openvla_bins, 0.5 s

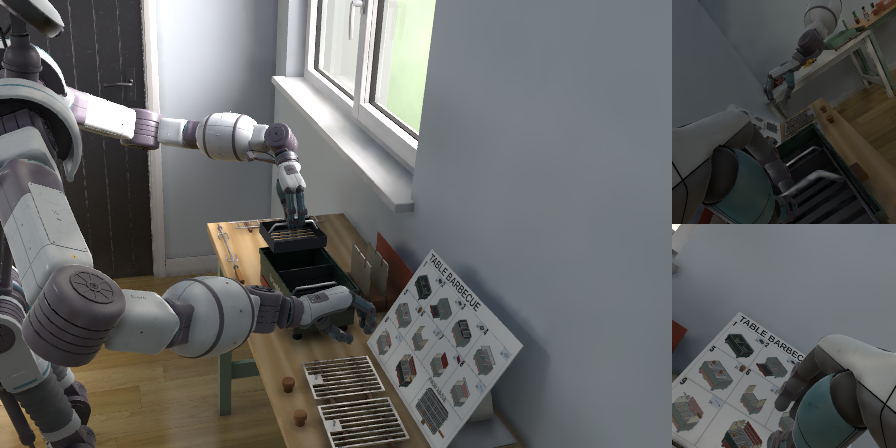R 42 235 1537, 51 66 55, 78 -63 2, 24, tips 22 36 153, 30 80 155, 6 81 155. L -122 -6 1950, 6 98 18, -38 -14 91, 1, tips 22 -47 153, 29 -69 154, 6 -69 154. Base. Camera 1053, 7 -90 -43

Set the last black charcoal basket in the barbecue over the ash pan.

128 128 128 128 128 128 52 128 128 128 128 128 128 128 128 128 140 154 101 128 128 128 0 128 128 128 128 128 128 128 128 128 128 128 128
